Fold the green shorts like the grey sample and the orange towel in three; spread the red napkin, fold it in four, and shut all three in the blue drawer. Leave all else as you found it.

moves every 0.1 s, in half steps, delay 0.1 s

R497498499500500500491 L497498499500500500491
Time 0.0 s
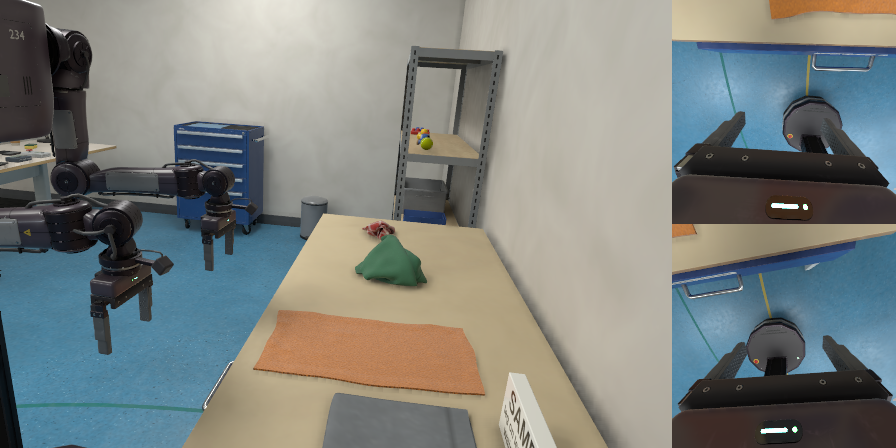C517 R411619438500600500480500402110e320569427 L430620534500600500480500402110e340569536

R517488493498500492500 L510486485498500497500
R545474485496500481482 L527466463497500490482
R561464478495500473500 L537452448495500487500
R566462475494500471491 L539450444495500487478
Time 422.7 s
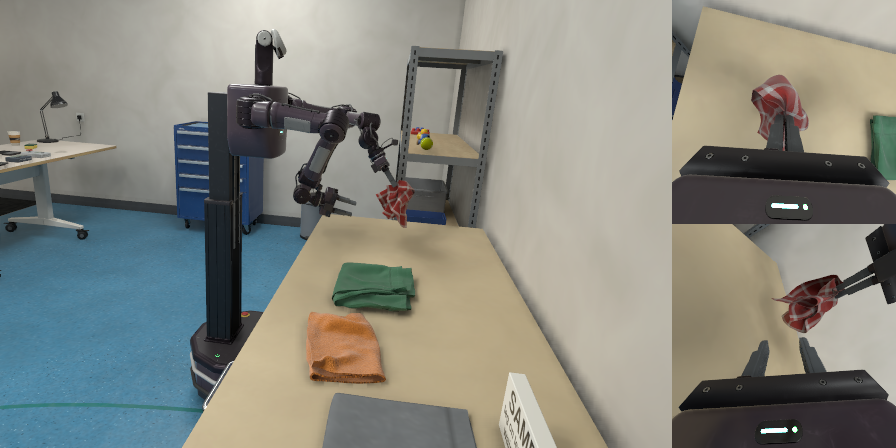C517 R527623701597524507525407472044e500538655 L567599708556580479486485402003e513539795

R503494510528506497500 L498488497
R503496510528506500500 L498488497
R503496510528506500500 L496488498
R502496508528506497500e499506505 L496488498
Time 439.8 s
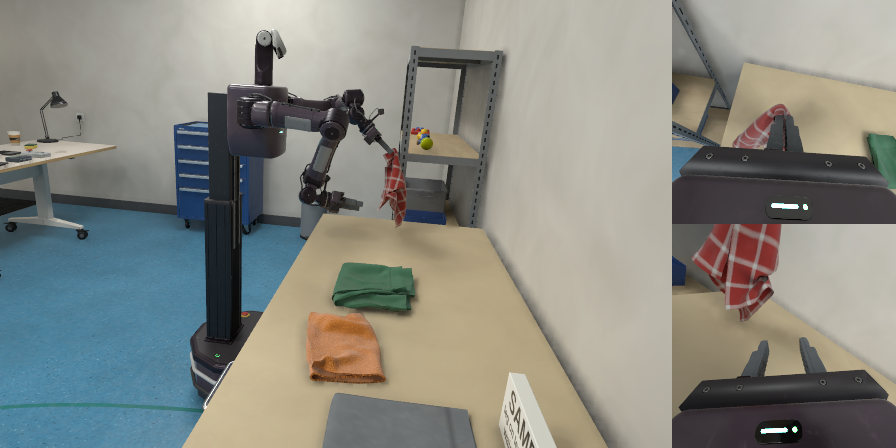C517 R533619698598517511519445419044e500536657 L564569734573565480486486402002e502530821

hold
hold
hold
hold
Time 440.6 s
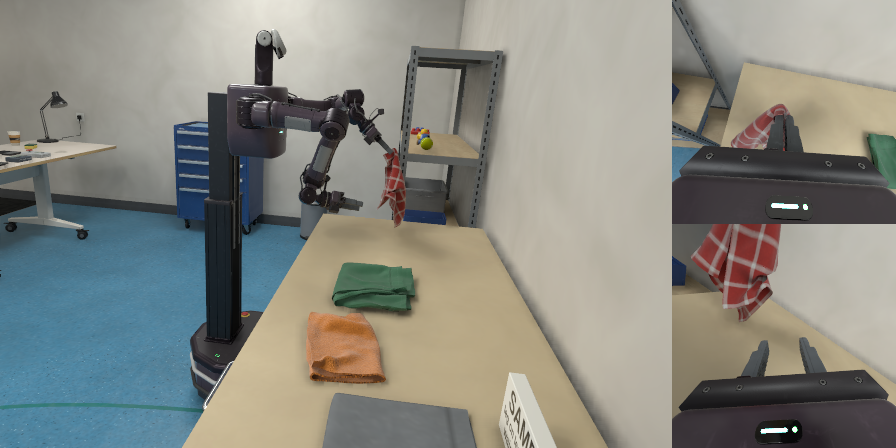C517 R533619698598517511519445419044e500536657 L564569734573565480486486402002e502530821

hold
hold
hold
hold
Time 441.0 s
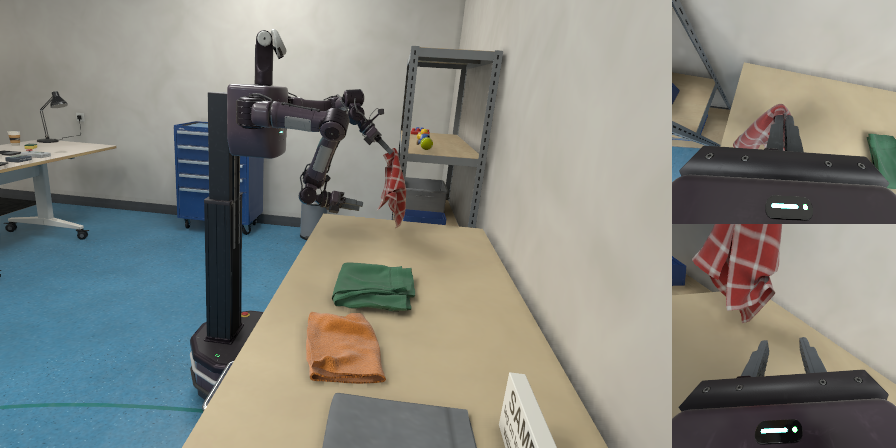C517 R533619698598517511519445419044e500536657 L564569734573565480486486402002e502530821

hold
hold
hold
hold
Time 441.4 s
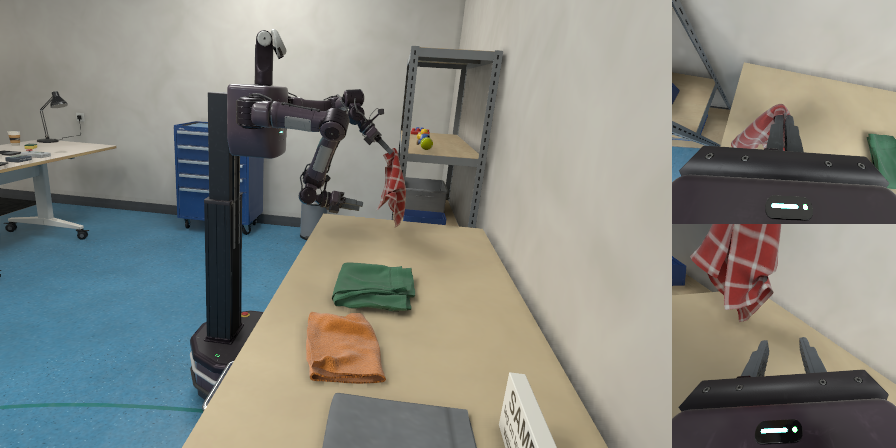C517 R533619698598517511519445419044e500536657 L564569734573565480486486402002e502530821

hold
hold
hold
hold
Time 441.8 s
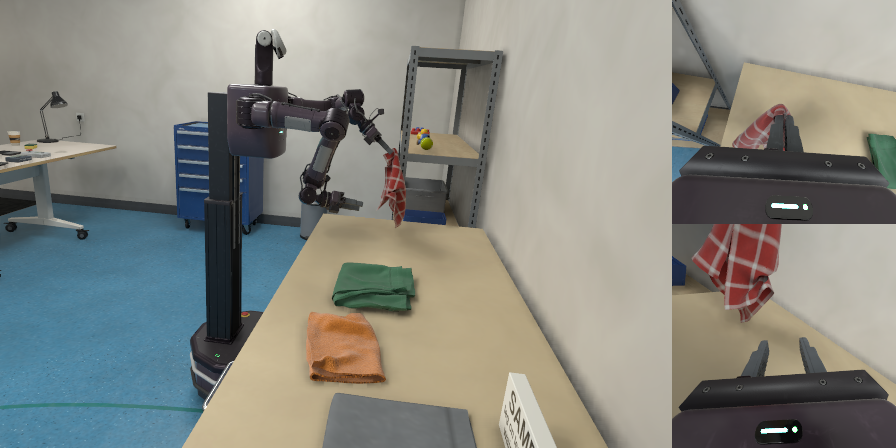C517 R533619698598517511519445419044e500536657 L564569734573565480486486402002e502530821

hold
R501500506488504495503 L497494490
R504500511477506493504 L494490482
R507500512474506492500 L494488478e516484479
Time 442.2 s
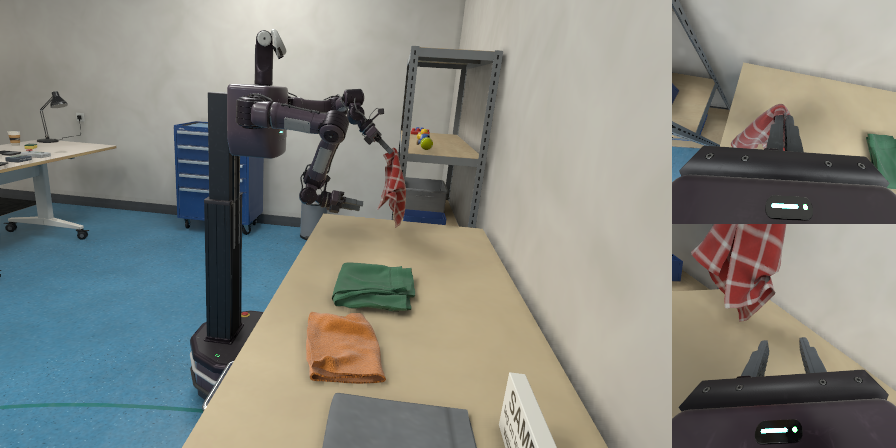C517 R534619699598516508516439422044e500539655 L563568733573565480486486402002e503530820

R507498512472506491505 L494488478e514478480
R505498513472508491500 L495488480e511478480
R505498513472508491500 L493488481e511482480
R505498513472506491500 L493486481e509480481
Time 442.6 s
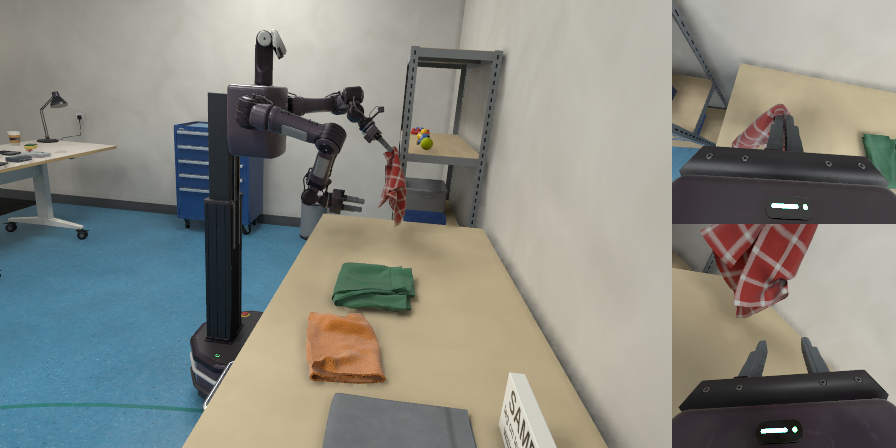C517 R536620702599510500508423437049e498548652 L563566729573565480486486402002e505526816

R506498515473506490504 L495488480e508478482
R506498515473506490500 L495490480e508480479
R506498515472506491500 L493488481e506480483
R506498515472506491500 L493486481e506482483
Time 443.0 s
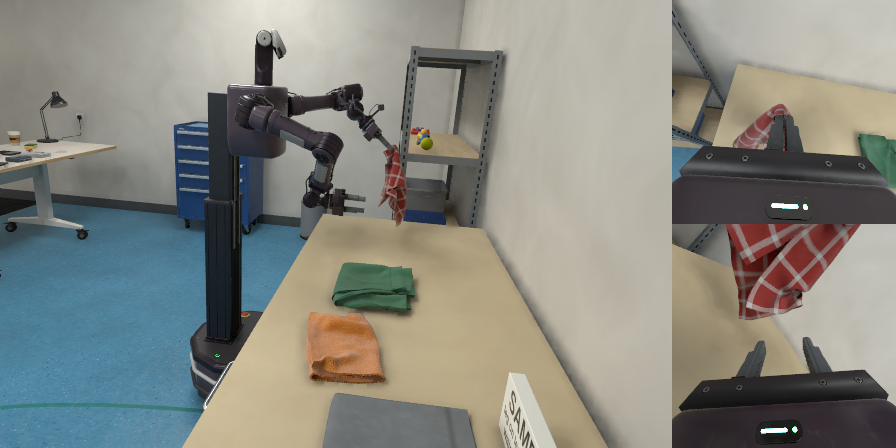C517 R538619705600503493499411455053e496557653 L562564725573565480486486402002e507521812

R505498516472506491504 L493488481e505478481
R506496515473506490500 L495488480e505480481
R506496515473506490500e502502531 L495488480e504480479
R505498513472506491500e509488534 L495490480e502480480
